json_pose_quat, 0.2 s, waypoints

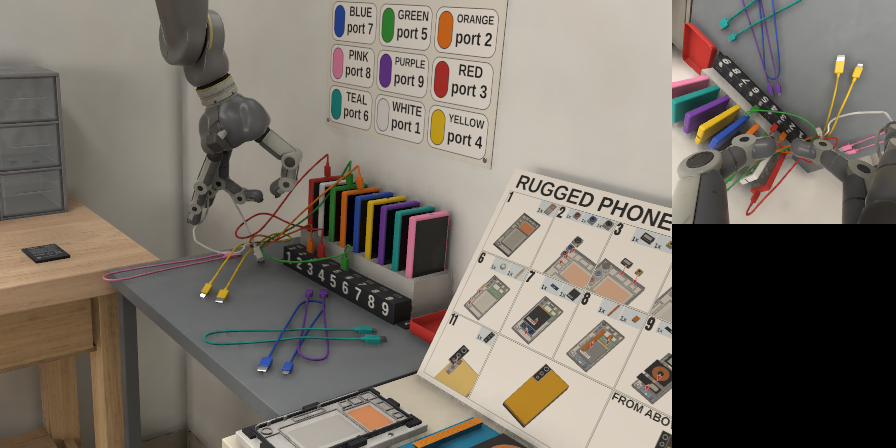R 670 -60 157, 34 -27 -90, -28 89 -37, 16, tips 0 -21 158, 30 125 157, 0 18 160, -30 126 156. Base. Camera -263 -810 473, 80 53 -29, 56 -83 4
{"arm": {"position": [0.670, -0.060, 0.157], "rotation": [0.146, -0.169, 0.960, -0.167], "gripper": 0.016, "thumb": [0.000, -0.021, 0.158], "index": [0.030, 0.125, 0.157], "middle": [0.000, 0.018, 0.160], "ring": [-0.030, 0.126, 0.156]}, "base": [0.000, 0.000, 0.000]}

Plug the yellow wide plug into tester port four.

{"arm": {"position": [0.661, -0.078, 0.171], "rotation": [0.137, -0.187, 0.954, -0.188], "index": [0.030, 0.124, 0.156], "ring": [-0.030, 0.130, 0.150]}}
